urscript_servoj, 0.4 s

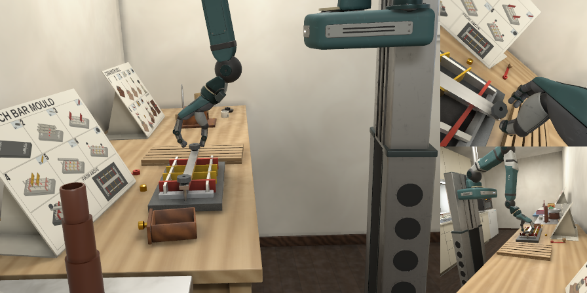R joints 3 64 125 -45 0, 475 -3 83, -1 0 -100, 100 -5 -1, 38, tips 15 20 124, 23 72 125, 6 74 125. Torso joints 869. Base. Camera 183 1248 412, 16 -95 -26, -99 -15 -5
servoj([0.0444, 1.1145, 2.1827, -0.7940, 0.0056])
rq_move(153)
set_thumb([0.015, 0.020, 0.124])
set_index([0.023, 0.072, 0.125])
set_middle([0.006, 0.074, 0.125])
set_torso([0.869])
set_base([0.000, 0.000, 0.0000])

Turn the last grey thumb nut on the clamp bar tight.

servoj([-0.0120, 1.1125, 2.1813, -0.7882, 0.0008])
rq_move(149)
set_thumb([0.016, 0.019, 0.124])
set_index([0.024, 0.074, 0.125])
set_base([0.000, 0.000, 0.0001])
